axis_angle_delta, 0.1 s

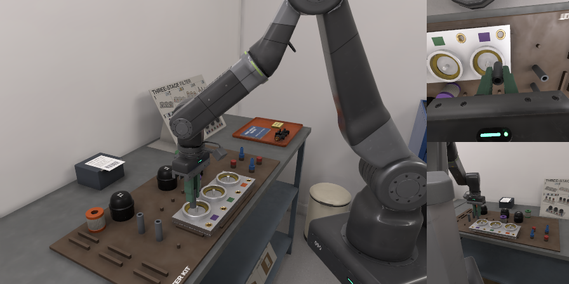R 458 -244 101, 0 1 -100, 73 69 1, 17. Base. Camera 615 436 543, -28 -88 -38, -95 30 0

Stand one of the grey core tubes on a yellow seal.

position: -1.4 -1.9 -0.4; rotation: -0.91 0.41 0.10 0.4; gripper: 0.9
base: 0.0 0.0 0.0
